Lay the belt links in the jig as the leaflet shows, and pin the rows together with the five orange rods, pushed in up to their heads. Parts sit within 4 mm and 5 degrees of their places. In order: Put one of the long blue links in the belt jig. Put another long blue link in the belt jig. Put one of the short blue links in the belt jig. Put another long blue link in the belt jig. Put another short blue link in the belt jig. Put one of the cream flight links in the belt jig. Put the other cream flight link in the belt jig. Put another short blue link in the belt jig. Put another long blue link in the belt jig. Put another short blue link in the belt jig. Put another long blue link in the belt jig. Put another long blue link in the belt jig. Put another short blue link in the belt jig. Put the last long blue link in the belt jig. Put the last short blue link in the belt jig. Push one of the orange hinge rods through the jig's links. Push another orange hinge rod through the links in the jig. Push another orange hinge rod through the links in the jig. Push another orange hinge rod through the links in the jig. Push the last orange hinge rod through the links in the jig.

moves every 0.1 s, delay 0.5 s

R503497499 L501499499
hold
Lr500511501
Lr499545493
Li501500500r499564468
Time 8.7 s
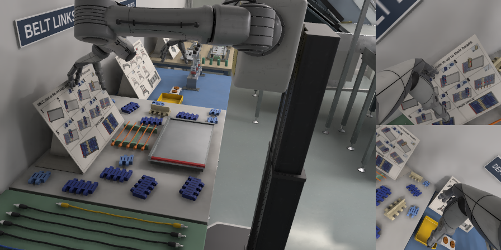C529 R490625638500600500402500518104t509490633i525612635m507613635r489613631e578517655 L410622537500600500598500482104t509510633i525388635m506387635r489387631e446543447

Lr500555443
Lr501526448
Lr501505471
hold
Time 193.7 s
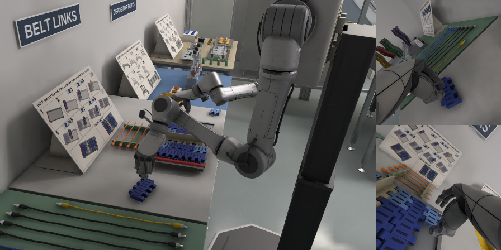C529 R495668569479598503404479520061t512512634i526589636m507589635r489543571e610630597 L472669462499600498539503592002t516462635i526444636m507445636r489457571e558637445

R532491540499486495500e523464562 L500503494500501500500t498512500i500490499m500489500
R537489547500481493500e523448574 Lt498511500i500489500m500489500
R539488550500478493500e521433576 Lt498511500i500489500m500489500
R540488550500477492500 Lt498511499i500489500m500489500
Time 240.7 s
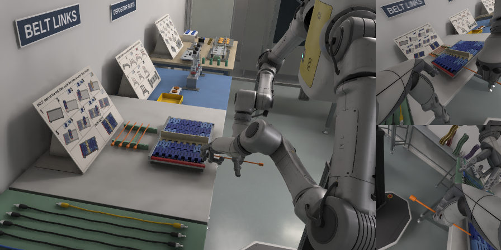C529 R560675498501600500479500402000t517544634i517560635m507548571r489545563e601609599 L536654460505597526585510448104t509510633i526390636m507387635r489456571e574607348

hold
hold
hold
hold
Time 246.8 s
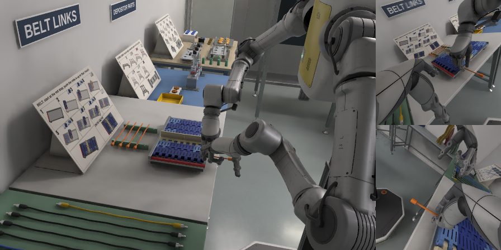C529 R534672502503600499483500402005t516535635i517566635m507546579r489543571e578598601 L536654460505597526585510448104t509510633i526390635m507387635r489456571e575607348

R516509499500500501500
R505513500
R493510502
R482503503
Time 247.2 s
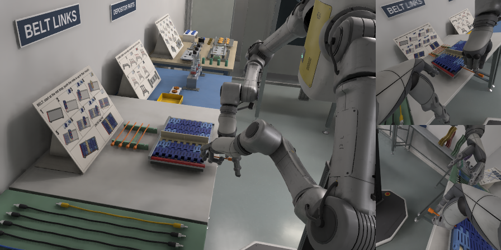C529 R549670503501600500482500402005t516535635i517566635m507547580r489544571e590602604 L536654461505597526585510448104t509510633i526390635m507387635r489456571e575607348

R475500504
R473499505
R472499505
R472498505
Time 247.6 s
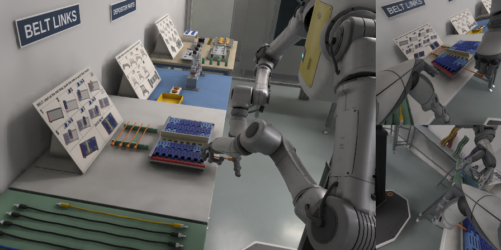C529 R557674502500600500481500402005t516535635i517566635m507547580r489544571e598604603 L536654460504597526585510448104t509510633i526390635m507387635r489456571e574607348

R473499505
R475499505
R481499503
R487499502
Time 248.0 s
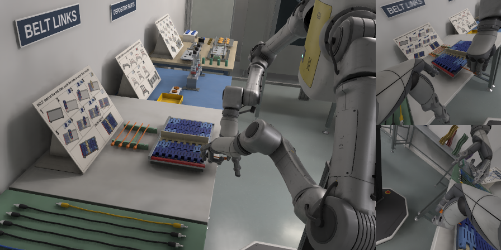C529 R547675504500600500482500402005t516535635i517566635m507547580r489544571e590602603 L536654461504597525585510448104t509510633i526390635m507387635r489456571e574607348

R495499501
R499499501
hold
hold
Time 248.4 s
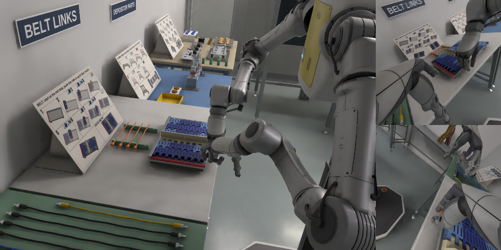C529 R535675507500600500482500402005t516535635i517566635m507547580r489544571e580597603 L536654461504597525585510448104t509510633i526390635m507387635r489456571e575607348

hold
R504491500
R505482499
R500479499
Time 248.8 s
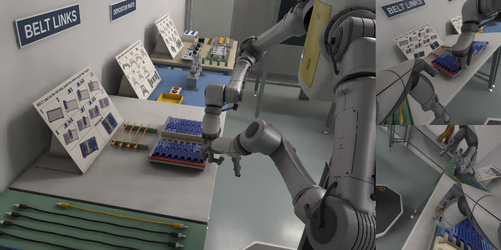C529 R532674507500600500482500402005t516535635i517566635m507547580r489544571e579597603 L536654461504597526585510448104t509510633i526390635m507387635r489456571e575607348

R491482500500501500500
R476489502500505500500
R463496502500510500500
R456500502500519500500
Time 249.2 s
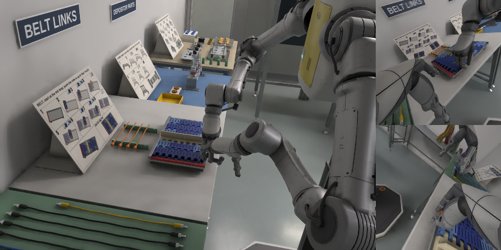C529 R533673507500600500481500402005t516535635i517566635m507547580r489544571e579597603 L536654460505597526585510448104t509510633i526390636m507387635r489456571e575607348

R455501503500526500500
R457500504500530500500
R457500506500531501500
R458501508501531501500
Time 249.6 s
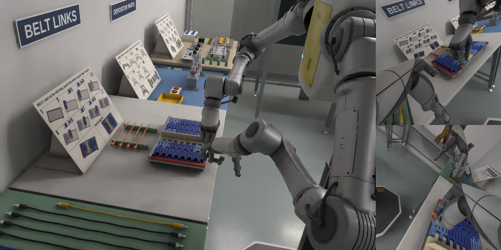C529 R528666507499600500479500402005t516535635i517566635m507547580r489544571e576594604 L536654460504597525585510448104t509510633i526390635m507387635r489456571e575607348

R458501511501531501500
R459501514501532502500
R460501518501531502500
R462501521501531501500e496517473
